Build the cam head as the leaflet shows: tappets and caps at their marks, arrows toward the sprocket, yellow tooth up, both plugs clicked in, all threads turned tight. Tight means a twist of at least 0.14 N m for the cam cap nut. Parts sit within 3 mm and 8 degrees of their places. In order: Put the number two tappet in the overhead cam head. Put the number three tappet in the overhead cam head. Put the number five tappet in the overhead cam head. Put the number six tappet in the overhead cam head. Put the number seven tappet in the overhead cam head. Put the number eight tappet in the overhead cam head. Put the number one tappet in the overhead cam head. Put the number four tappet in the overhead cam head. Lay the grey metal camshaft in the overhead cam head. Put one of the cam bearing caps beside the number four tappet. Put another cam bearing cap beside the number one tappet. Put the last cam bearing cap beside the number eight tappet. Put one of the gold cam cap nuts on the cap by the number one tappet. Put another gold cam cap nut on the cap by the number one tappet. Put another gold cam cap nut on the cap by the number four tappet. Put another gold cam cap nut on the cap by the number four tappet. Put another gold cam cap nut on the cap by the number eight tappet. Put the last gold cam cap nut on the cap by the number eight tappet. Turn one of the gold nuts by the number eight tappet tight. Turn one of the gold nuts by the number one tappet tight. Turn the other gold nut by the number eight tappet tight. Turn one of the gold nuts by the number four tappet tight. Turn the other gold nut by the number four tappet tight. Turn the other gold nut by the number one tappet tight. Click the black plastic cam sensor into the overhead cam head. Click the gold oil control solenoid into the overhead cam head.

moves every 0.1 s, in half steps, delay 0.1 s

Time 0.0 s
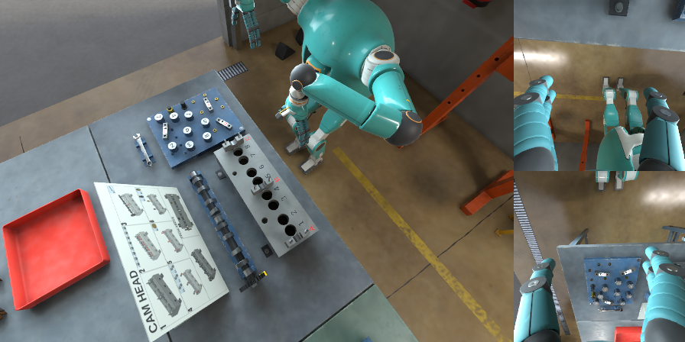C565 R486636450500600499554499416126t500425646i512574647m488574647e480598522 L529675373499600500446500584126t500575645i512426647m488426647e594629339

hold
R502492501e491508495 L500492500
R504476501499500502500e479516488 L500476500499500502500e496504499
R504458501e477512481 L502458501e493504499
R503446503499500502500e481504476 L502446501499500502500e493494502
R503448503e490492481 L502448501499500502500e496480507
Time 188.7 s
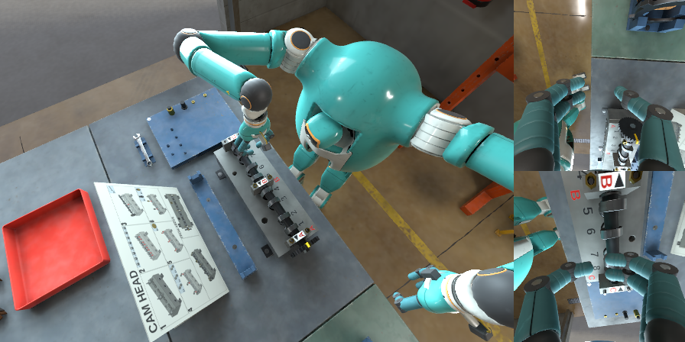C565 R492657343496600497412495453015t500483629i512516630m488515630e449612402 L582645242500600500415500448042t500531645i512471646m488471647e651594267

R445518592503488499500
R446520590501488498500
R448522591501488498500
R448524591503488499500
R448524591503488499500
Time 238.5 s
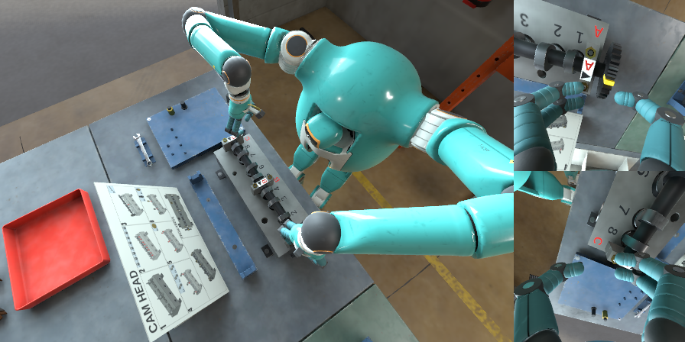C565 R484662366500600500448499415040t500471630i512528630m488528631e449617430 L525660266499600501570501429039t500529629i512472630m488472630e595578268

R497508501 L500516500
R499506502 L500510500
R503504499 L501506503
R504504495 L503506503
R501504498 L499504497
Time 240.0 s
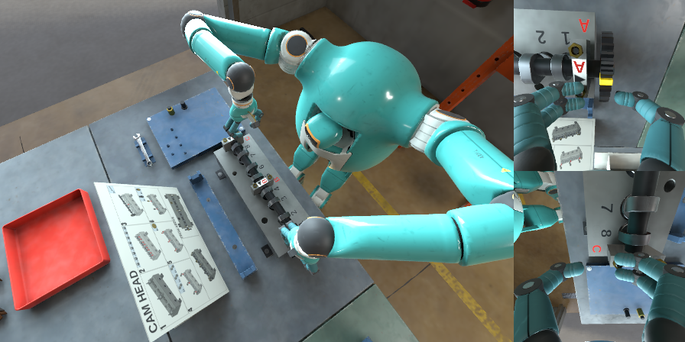C565 R486665363499600499414499449040t500471630i512527630m488528630e449618428 L523664265498600500547501412038t500529629i512472630m488474630e594582266

R505502489500550500500 L490504498498550499500i500499501m500497502
R503502488498550499500 L489504500498550499500
R501500487499546497500 L489504500498552499500m500496502
R501500492501528498500m500498501 L488504501498552499500t500501500e489508500
R500502496500510500500i500503502 L490504502500548500500i500499501e488504501
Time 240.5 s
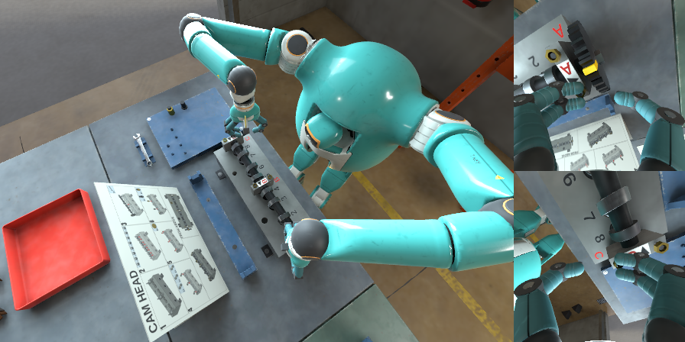C565 R487665361500600499400500490040t500471630i512527630m488529630e448618424 L520664264498600500501500400038t500528629i512472630m488474630e592585264

Ri500503501 L495504502500530500500m500495502e494504499
Li500500501m500495502
R500502500i500504501m500497500 Lm500494502
hold
R501502498500504500500 L499504502498504499500m500494502
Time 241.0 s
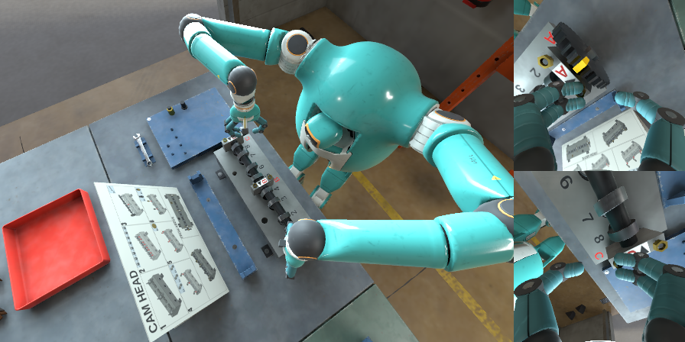C565 R487665360499600499400499492040t500471630i512527631m488529631e448618423 L519664264498600500483500401039t500529629i512472630m488474630e591586264

R501502494500522500500i500505501 L497504503498522499500m500493502
R500502489499540497500 L491504505500542500500
R499502488499548497500m500496500 L489504506500550500500
R497502488500548500500 L490504507500548500500m500492502
R497502492500530500500i500506501 L495504506500532500500
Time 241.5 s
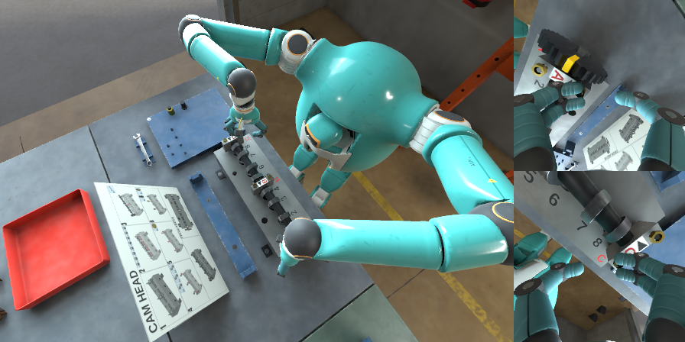C565 R487665359500600500402500521040t500471630i512527630m488529631e448617422 L517664264499600500455500410040t500529629i512471631m488474630e589588263

R500502496498512499500m500495500
Li500501501m500491502
hold
R499502497498504499500i500507501 L500504504500504500500
R498502495498522499500m500494499e504490502 L498504505500516500500
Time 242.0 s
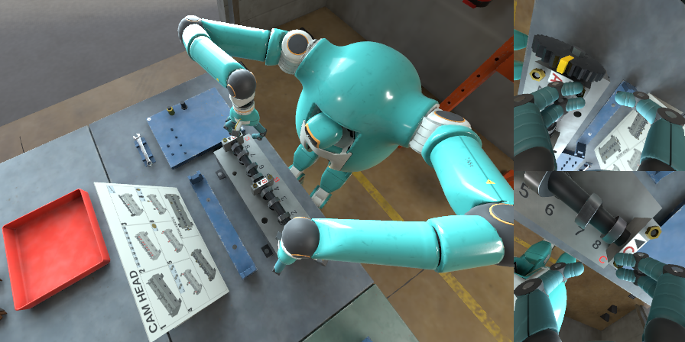C565 R487665358500600500405500530040t500471630i512527631m488530631e448617421 L516664265499600500448499415040t500529629i512471631m488474630e589589263

R496502489498542499500 L495504506500528500500i500502501m500490502
R494502489500550500500i500508501m500493499 L494504508500534500500
R493502490499548502500 L494506508500532500500
R494502493497532501500m500492499 L497504507500520500500m500489502
Ri500509501 Li500503501m500489503
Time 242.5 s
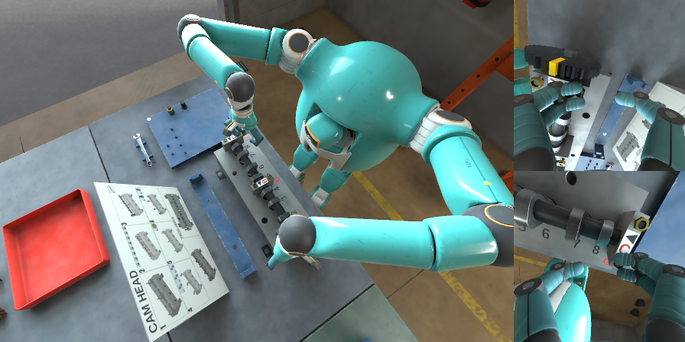C565 R486665356500600500420499559041t500471630i512526630m488531631e448616420 L515664265499600500431499428040t500529629i512471631m488474630e588590263

Ri500510502m500490499 L500504504499504502500
Rm500489499
Ri500511502m500488499 Li500504501m500488503
R500502500500498500500 L501506503502500501500
R501502503500484500500i500512502m500487499 L504506502502488501500
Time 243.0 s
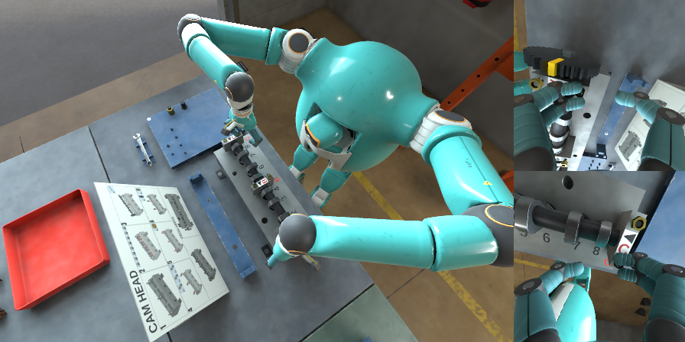C565 R486665356500600500423500564041t500471630i512525630m488532631e448616420 L515664266499600499429499430040t500529629i512470631m488473631e588590263

R505500504498472499500m500486498 L506504501500474500500i500505500m500488502
R503496503497476501500i500513502 L504500500500478500500
R501490503498484499500m500486497 L503494499500488500500
R500480500 L500482500499494502500m500503499
R498474499i500507501m500488496 L501476503m500508498
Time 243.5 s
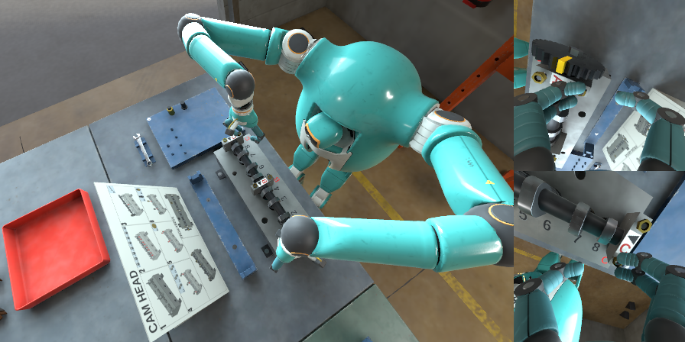C565 R486664357500600499413501549041t500471630i512534632m488523631e448616420 L516663265499600500440499420044t500529629i512475631m488462633e589589263

R490482507i500495499m500504501 L508482510i500498500m500509498
R482488511i500491499m500509502 L512488517i500497500
R482494511i500492499m500509502 L510494516
R486498507 L508498512
R492502503i500498499m500503500 L505502504
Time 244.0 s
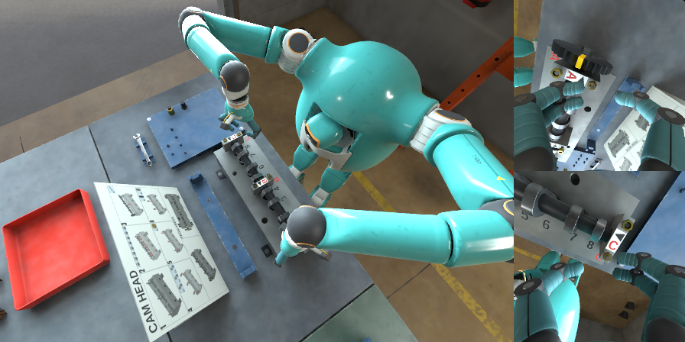C565 R483660359500600499413501549040t500471630i512529631m488526631e449613424 L518659269498600500441499419040t500530629i512473631m488472631e591586263

L502502501
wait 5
L500502500
hold
hold
hold
R499496502500462500500
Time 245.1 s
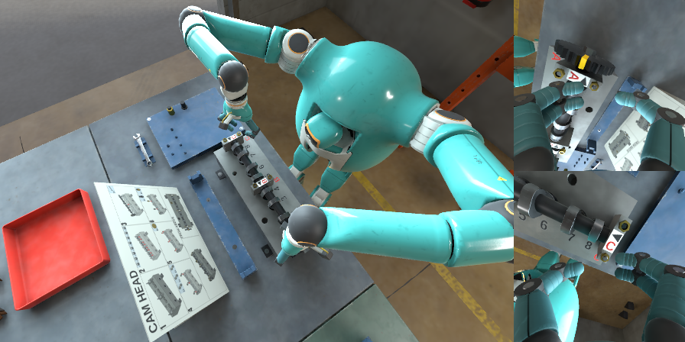C565 R482660359500600499413501549040t500471630i512528631m488528631e449613425 L519659269498600500441499419040t500530629i512472631m488472631e592586263

R498494504500424500500
R498494504500412500500
R496494505500412500500
R496494505500412500500
R495496506500412500500
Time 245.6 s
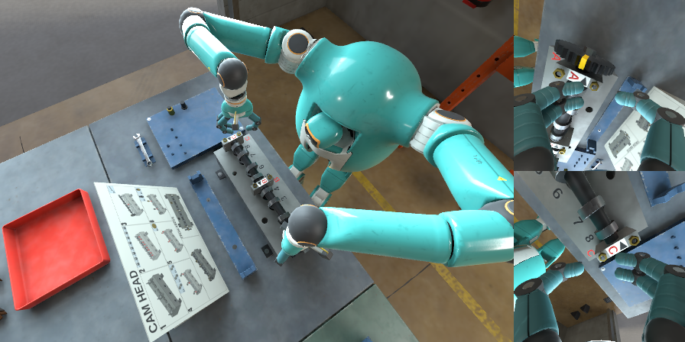C565 R482659360500600499401500490040t500471630i512528631m488528631e449615426 L519660269498600500441499419040t500530629i512472631m488472631e592586263

R495496506500412500500
R495498506500410500500
R495502506500410500500
R498504505499412502500
R498506504499412502500
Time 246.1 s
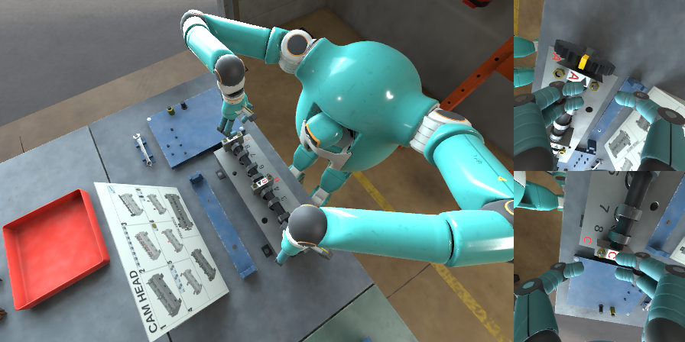C565 R480658361500600499442499419040t500471630i512528631m488528631e449617428 L519660269498600500441499419040t500530629i512472631m488472631e592586263

R498508504502410501500
R497508501502410501500
R498508499502418501500
R500504500500450500500
R502502501500482500500
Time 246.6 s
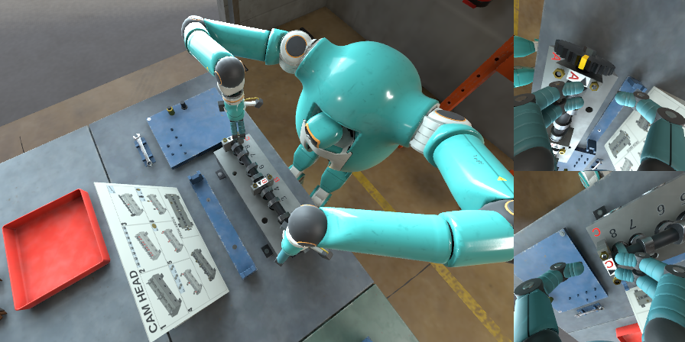C565 R480660362500600499520499402040t500471630i512528631m488528631e448622427 L519660269498600500441499419040t500530629i512472631m488472631e592586263

hold
R500500500
R499500502500502500500
R496502509e504488521
R494506519e508488532
